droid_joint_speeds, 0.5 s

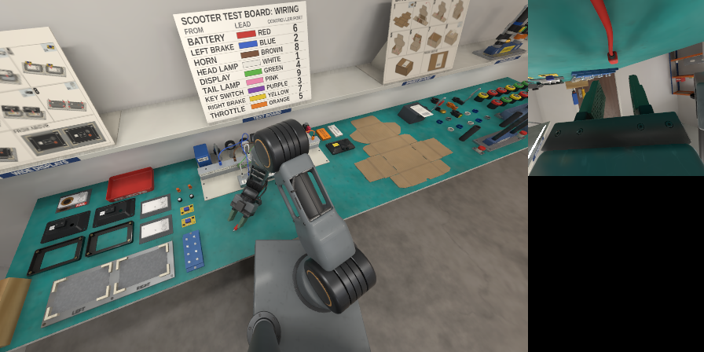R joints -30 51 113 56 63 16, 276 281 856, -67 46 -58, -57 -82 0, 40. Torso joints 543. Base. Head 0 55. Camera 12 167 1559, 57 0 -82, 0 -100 0

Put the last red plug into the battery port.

[0.02, 0.04, 0.00, 0.05, -0.01, -0.03, 0.74, 0.000, 0.000, 0.000, 0.000, 0.00, 0.00]
